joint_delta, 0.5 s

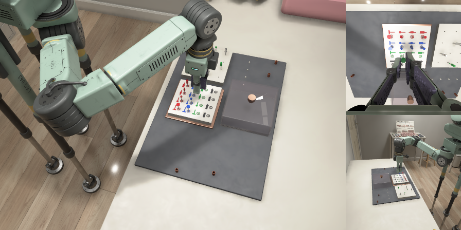R joints 56 103 -74 112 -70 101 -125, 648 18 896, -3 -1 -100, -10 100 0, 9. Torso joints 562. Base. Camera 856 -524 1628, -27 48 -83, 92 40 -6

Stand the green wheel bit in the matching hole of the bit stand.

R528506439477476457433491 B500500500
